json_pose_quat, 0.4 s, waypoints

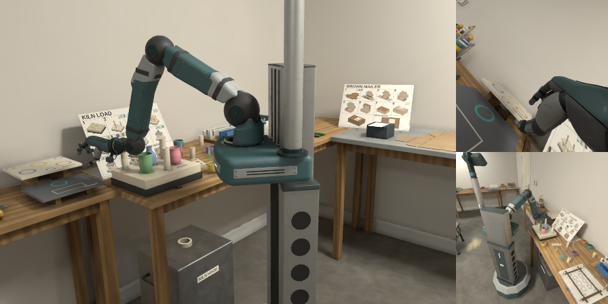R 640 -288 932, 64 -34 -69, 61 -32 72, 25, tips 15 18 124, 16 73 125, 6 43 73. Base. Camera 226 1244 1326, -9 -96 -25, -99 10 -3
{"arm": {"position": [0.640, -0.288, 0.932], "rotation": [0.337, 0.787, 0.475, 0.204], "gripper": 0.025, "thumb": [0.015, 0.018, 0.124], "index": [0.016, 0.073, 0.125], "middle": [0.006, 0.043, 0.073]}, "base": [0.000, 0.000, 0.000]}

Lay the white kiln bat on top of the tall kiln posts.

{"arm": {"position": [0.747, -0.299, 0.889], "rotation": [0.409, 0.736, 0.471, 0.263], "gripper": 0.026, "thumb": [0.015, 0.019, 0.124], "index": [0.015, 0.075, 0.125]}}
